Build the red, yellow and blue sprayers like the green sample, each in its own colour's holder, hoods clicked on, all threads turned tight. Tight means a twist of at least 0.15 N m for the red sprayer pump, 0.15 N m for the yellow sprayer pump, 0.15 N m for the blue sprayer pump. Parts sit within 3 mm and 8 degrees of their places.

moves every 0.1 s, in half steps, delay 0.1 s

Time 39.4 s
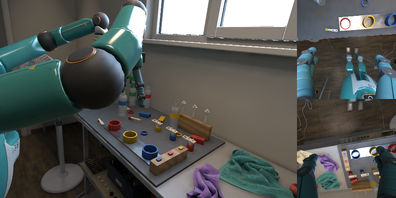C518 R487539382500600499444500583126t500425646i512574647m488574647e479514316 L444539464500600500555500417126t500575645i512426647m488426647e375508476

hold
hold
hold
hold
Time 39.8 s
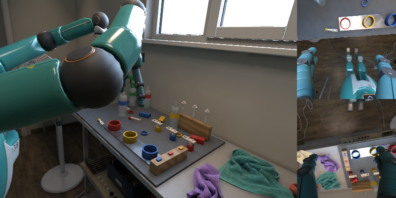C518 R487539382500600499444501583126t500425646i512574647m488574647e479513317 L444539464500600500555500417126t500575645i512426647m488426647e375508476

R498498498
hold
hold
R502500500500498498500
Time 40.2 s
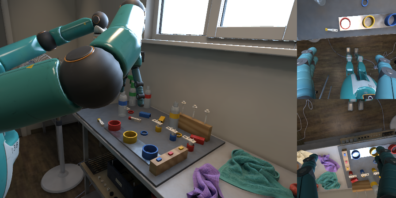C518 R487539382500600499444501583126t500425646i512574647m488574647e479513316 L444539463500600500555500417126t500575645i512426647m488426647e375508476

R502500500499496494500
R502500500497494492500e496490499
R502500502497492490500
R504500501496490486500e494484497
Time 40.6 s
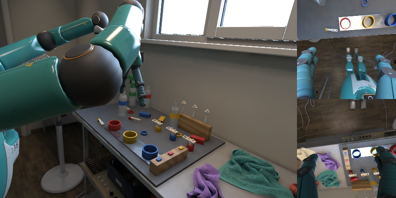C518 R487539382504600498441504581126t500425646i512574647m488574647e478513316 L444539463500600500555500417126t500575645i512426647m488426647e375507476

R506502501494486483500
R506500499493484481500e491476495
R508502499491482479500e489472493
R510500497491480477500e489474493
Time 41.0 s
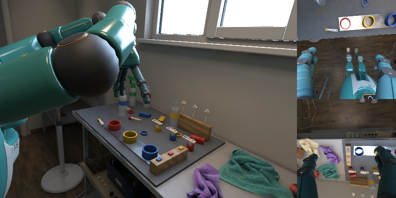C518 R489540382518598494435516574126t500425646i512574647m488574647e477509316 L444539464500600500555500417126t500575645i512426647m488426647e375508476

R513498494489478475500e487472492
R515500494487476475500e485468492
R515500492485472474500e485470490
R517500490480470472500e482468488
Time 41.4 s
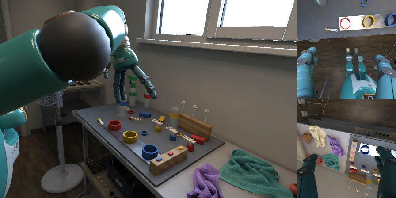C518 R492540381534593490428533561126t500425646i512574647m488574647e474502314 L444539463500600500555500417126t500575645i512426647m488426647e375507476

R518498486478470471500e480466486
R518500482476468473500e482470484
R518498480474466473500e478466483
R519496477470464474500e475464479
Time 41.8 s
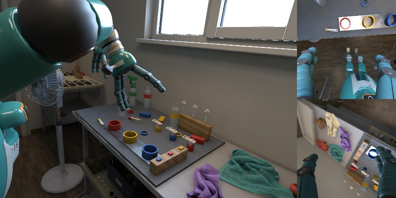C518 R497539378556582487426556536126t500425646i512574647m488574647e470496311 L444539463500600500555500417126t500575645i512426647m488426647e375507476

R517494474466462474500e475464477
R514500470465464476500e475468477
R514500466463462477500e470468474 Le498496498
R511504462459462479500e470470470
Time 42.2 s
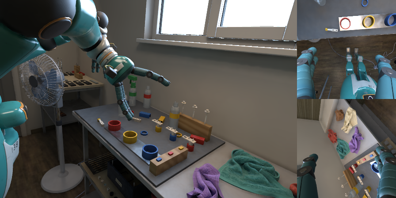C518 R501538371576564487435576494126t500425646i512574647m488574647e464488307 L444538463501600500555500417126t500575645i512426647m488426647e375507476

R505510461456462484500e472476471
R501506464458462485500e466472468
R503508479462456485500e466474468
R507506523478446485500e473480475
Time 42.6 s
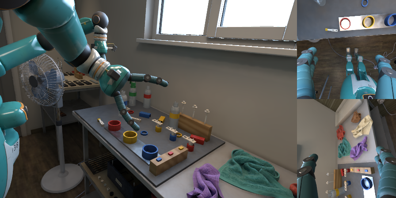C518 R503540364586550494454575452126t500425646i512574647m488574647e457482300 L444539464500600500555500417126t500575645i512426647m488426647e375507476

R510494575502442488500e482488488
R506482610517442492500e490490501
R496478624524442495500e497496510
R484470623524442497500e498496512
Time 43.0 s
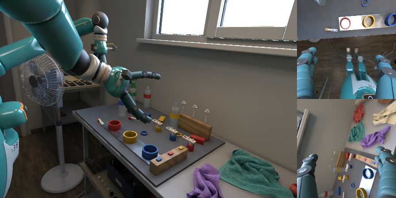C518 R504538382585541533485579440126t500425646i512574647m488574647e453479297 L444539463500600500555500417126t500575645i512426647m488426647e375507476

R471474617518442500500e502496512
R459476604514442502500e502498512
R452480595508442503500e502498514
R448492581502444504500e504500518
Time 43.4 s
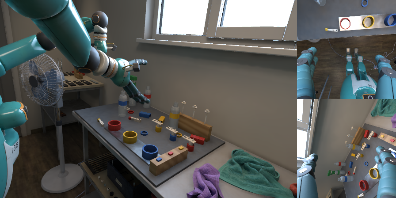C518 R496532407562535570510586449126t500425646i512574647m488574647e453477300 L444539463501600500555500417126t500575645i512426647m488426647e374507476

R446498567497446504500e506502515
R446504553491448505500e506502515
R453512538487452506500e506502517
R457518524480456505500
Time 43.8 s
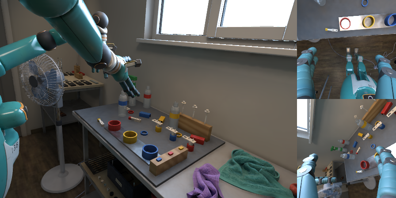C518 R486532420533539586525584452126t500425646i512574647m488574647e453477304 L444539463500600500555500417126t500575645i512426647m488426647e375507476

R463526511474460503500
R470532500472464502500e506504517
R476536487468466500500e508506517
R487538475466472500500e506504517
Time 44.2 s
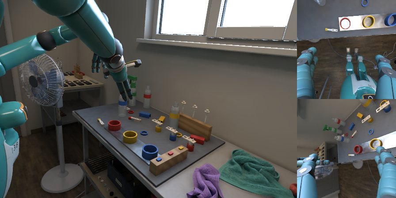C518 R476540423503557582540574447126t500425646i512574647m488574647e454477309 L444539464500600500555500417126t500575645i512426647m488426647e375507476

R494534469466476498500e502500516
R499538462462480499500e504502516
R507536457459484497500e503502520
R514530454461488497500e500500516
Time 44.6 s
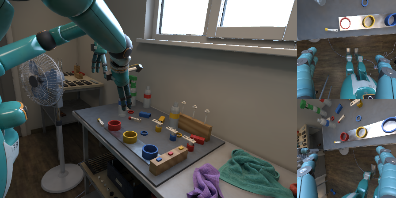C518 R475548415491577563551558436126t500425646i512574647m488574647e455478312 L444539463500600500555500417126t500575645i512426647m488426647e374507476

R520528449463492497500e502502516
R522518449465494494500e500500514
R524516449465496494500e500500514
R526512450467498494500e502502514
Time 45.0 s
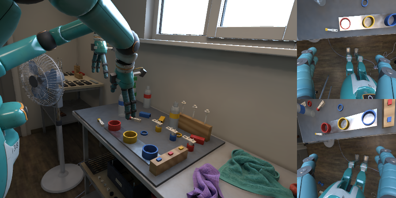C518 R479554403491592538557536426126t500425646i512574647m488574647e455478315 L444539463500600500555500417126t500575645i512426647m488426647e375507476

R525506456469500494500e500500512
R523506459471502494500e502502512
R521502461475502493500e503502508
R519502463479502495500e505504507
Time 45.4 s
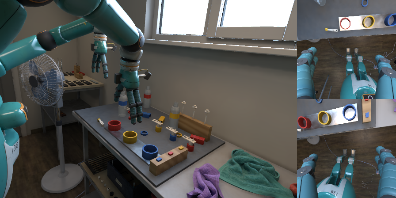C518 R485555393495598517558516420126t500425646i512574647m488574647e456478318 L444539463500600500555500417126t500575645i512426647m488426647e375507476

R518496469481502494500e497498508
R515500476483502496500e501502510
R512496482487502496500
R508496485492502497500
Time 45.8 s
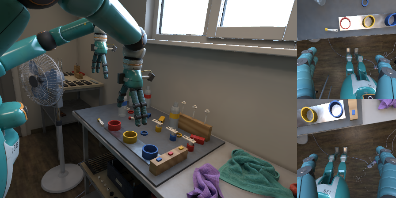C518 R488555386499600504557504418126t500425646i512574647m488574647e456479319 L444539464500600500555500417126t500575645i512426647m488426647e375507476

R505500489494502499500
hold
hold
hold
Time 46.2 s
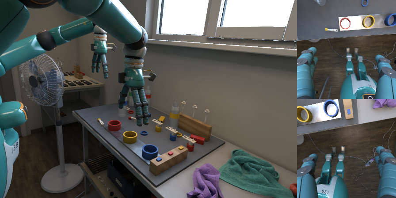C518 R489555384500600500556500417126t500425646i512574647m488574647e456478320 L444539463500600500555500417126t500575645i512426647m488426647e375507476

hold
B501501497
B505505488
B512511476
B518516463
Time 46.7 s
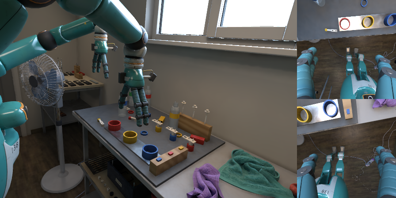C518 R490555383500600500555500416126t500425646i512574647m488574647e455478320 L445539463500600500554500416126t500575645i512426647m488426647e376507477

B523521452
B527525443
B531527435
B534529430
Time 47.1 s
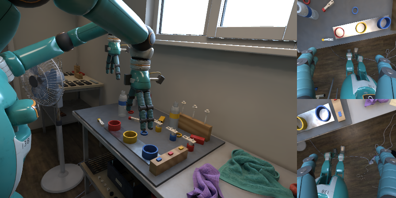C518 R495555378500600500542500409126t500425646i512574647m488574647e452478320 L463539463500600500542500409126t500575645i512426647m488426647e396507487

B536530427
B537531425
B536531426
B534529430
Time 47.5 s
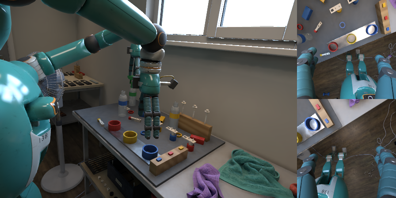C518 R502555369500600500524500403126t500425646i512574647m488574647e448478320 L486539459500600500524500403126t500575645i512426647m488426647e430507495

B531526436
B527523443
B522520453
B517516464
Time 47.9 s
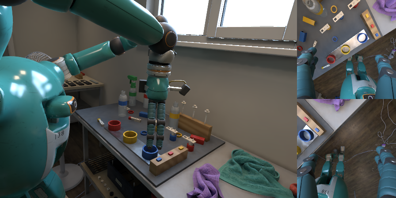C518 R507555356500600500501500400126t500425646i512574647m488574647e444478321 L513539448500600500501500400126t500575645i512426647m488426647e461507496

B511511476
B505505488
hold
hold
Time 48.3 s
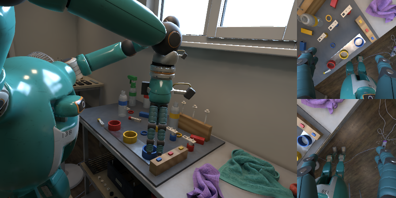C518 R508555352500600500493500400126t500425646i512574647m488574647e442478322 L521539443500600500493500400126t500575645i512426647m488426647e474507495

hold
hold
hold
hold
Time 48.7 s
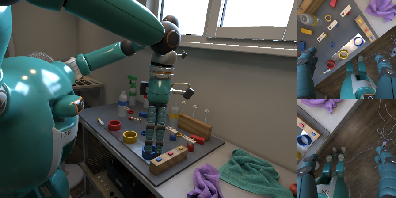C518 R508555352500600500493500400126t500425646i512574647m488574647e442478322 L520539442500600500493500400126t500575645i512426647m488426647e474507495

hold
L506508511500496500500t500498500i500502500m500502500e495498509
L516518528500492500500t500490500i500510500m500510500e490490515
L529530551500484500500t500488500i500512500m500512500e485490524
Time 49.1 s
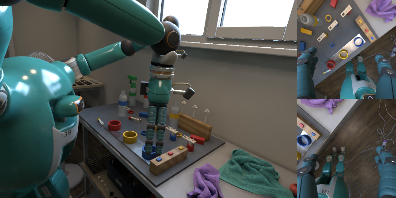C518 R508555352500600500493500400126t500425646i512574647m488574647e442478322 L521539443500600500494500400126t500575646i512426647m488426647e473507496

L539540570502478500500t500489500i500511500m500511500e488504530
L545548581502474500500t500492500i500511500m500511500e496518529
L547554585500474502500t500494500i500511500m500511500e501528526
L549550586500474500500t500495500i500511500m500511500
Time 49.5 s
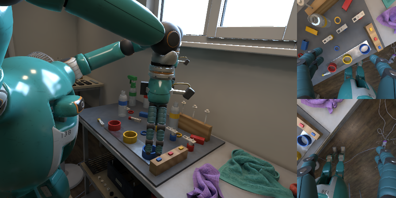C518 R508555352500600500493500400126t500425646i512574647m488574647e442478322 L529548457500600501509501400104t500561646i512441647m488441647e471508501

L547552585502472500500t500494500i500511500m500511500
L547550585502472500500t500493500i500511500m500511500
L547552583502474500500t500492500i500511500m500511500
L542552573504478499500t500492500i500511500m500511500
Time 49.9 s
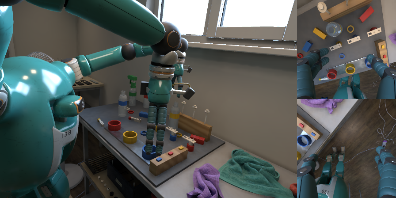C518 R508555352500600500493500400126t500425646i512574647m488574647e442478322 L540559477499600501530501405083t500554646i512454647m488454647e472514505

L534546558502482500500t500491500i500512500m500512500
L523534535502488498500t500491500i500512500m500512500
L510524517502494498500t500491500i500511500m500511500
L502510504t500490500i500506500m500506500
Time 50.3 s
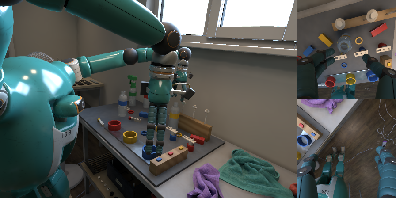C518 R508555352500600500493500400126t500425646i512574647m488574647e442478322 L547570490499600502543503410060t500544646i512467647m488467647e475520504

Lt500489500i500504500m500504500
Lt500488500
Lt500490498i500509498m500509498
Lt500496500i500503500m500503500
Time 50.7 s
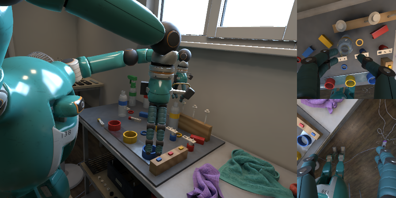C518 R508555352500600500493500400126t500425646i512574647m488574647e442478322 L547571490499600502544503410043t500533646i512474647m488474647e475521504

L498504500t500498500i500501500m500501500
L498510502t500494499i500502500m500502500
L499522504t500498500i500501500m500501500
L499532506t500498500i500499500m500499500
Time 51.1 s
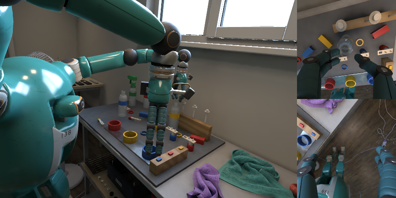C518 R508555352500600500493500400126t500425646i512574647m488574647e442478322 L547572490499600503543503410031t500526646i512478647m488478647e475521505

L499536504
L500534500i500499500m500499500
L500524498
L500514500t500496500i500504500m500504500
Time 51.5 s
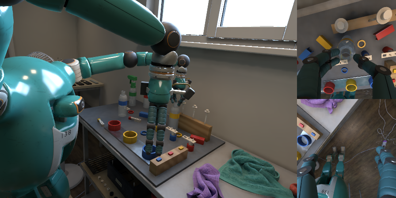C518 R508555352500600500493500400126t500425646i512574647m488574647e442478322 L547579491499600502544503410030t500524645i512477647m488477647e474524507

Lt500495500i500505500m500505500
L500502500t500495500i500505500m500505500
Lt500495500i500505500m500505500
Lt500501500i500505500m500500499
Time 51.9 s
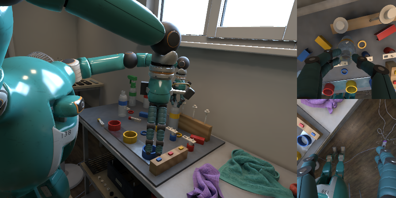C518 R508555352500600500493500400126t500425646i512574647m488574647e442478322 L547581491499600502543503410022t500520646i512481647m488481647e474525507

Lt500497499i500502499m500502499
Lt500492497i500505498m500506498
Lt500487495i500507497m500509497
Lt500490497i500506498m500507498
Lm500507498
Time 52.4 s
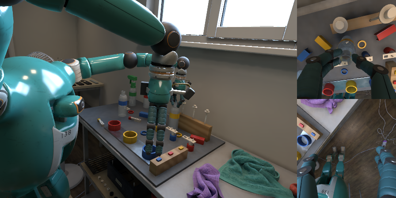C518 R508555352500600500493500400126t500425646i512574647m488574647e442478322 L547581491499600502543503410019t500518645i512483646m488482646e474525507

hold
hold
L498486498
L494470497
L480446486500502500500
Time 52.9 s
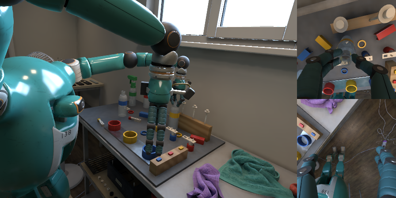C518 R508555352500600500493500400126t500425646i512574647m488574647e442478322 L547579491499600502544503410019t500518645i512483646m488482646e474525507

L463426477500504498500
L445418465502506498500
L430426457502508498500e460452533
L416450446501510496500i500507498m500508498
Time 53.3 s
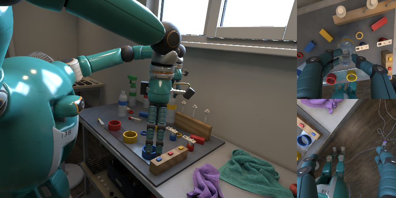C518 R508555352500600500493500400126t500425646i512574647m488574647e442478322 L537564485501600503540503408019t500518645i512483646m488482646e469517511

L408476441501510496500t500490496i500508497m500509497
L401496438501510496500t500488495i500509497m500510497
L399510436500512498500
L399516434500512498500
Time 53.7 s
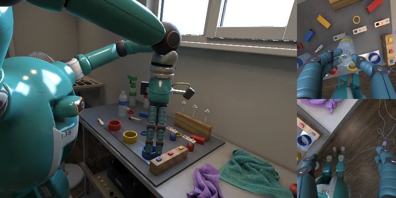C518 R508555352500600500493500400126t500425646i512574647m488574647e442478322 L517559472506600505533503406018t500518645i512483646m488482646e460511520

L399518434501512496500
L399518434501512496500e490486501
L401520436500510498500e497482492
L410522441500510498500
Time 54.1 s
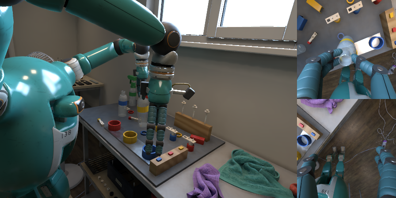C518 R508555352500600500493500400126t500425646i512574647m488574647e442478322 L497562459509599505525503403018t500518645i512483646m488482646e456509522

L427526451500508498500
L456520469500506498500
L480516486
L493510495
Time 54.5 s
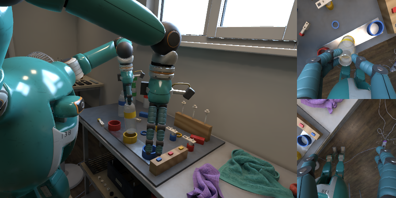C518 R508555352500600500493500400126t500425646i512574647m488574647e442478322 L481567449512599505519503402018t500517645i512483646m488482646e458507519

hold
hold
hold
L500502500
L502506498500500502500
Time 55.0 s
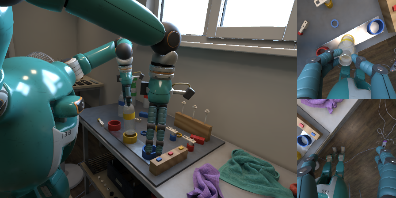C518 R508555352500600500493500400126t500425646i512574647m488574647e442478322 L480568448512599505519503402018t500517645i512483646m488482646e459507519

L501510496
L501510496
L500510498
L496508499
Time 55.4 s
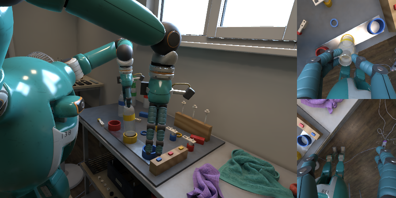C518 R508555352500600500493500400126t500425646i512574647m488574647e442478322 L481570448511599505519503402018t500517645i512483646m488482646e460508518

L492504499
L496504501
L502508500
L502508500500500502500
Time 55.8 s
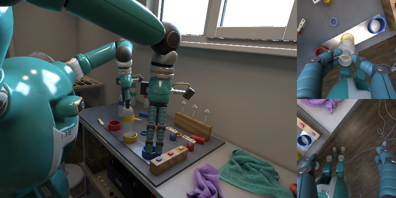C518 R508555352500600500493500400126t500425646i512574647m488574647e442478322 L480571447511599505519503402018t500517645i512483646m488482646e460508518

hold
L500500502
hold
L500500500
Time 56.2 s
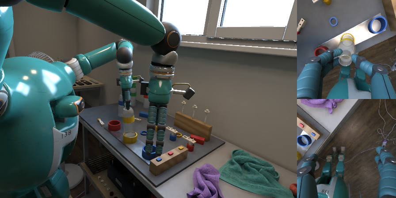C518 R508555352500600500493500400126t500425646i512574647m488574647e442478322 L480572447510599505519503402018t500517645i512483646m488482646e461509518

L502502500
L506504501500500502500
L512510502499500508500
L521516503498500512500
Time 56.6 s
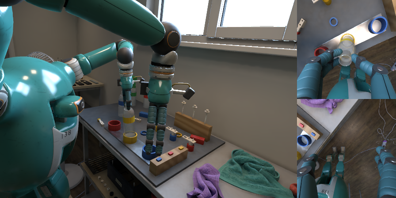C518 R508555352500600500493500400126t500425646i512574647m488574647e442478322 L481573448509600505519503402018t500517645i512483646m488482646e461509518

L525520503498500512500
L519522504499500510500
L510518503499500506500
L504512501
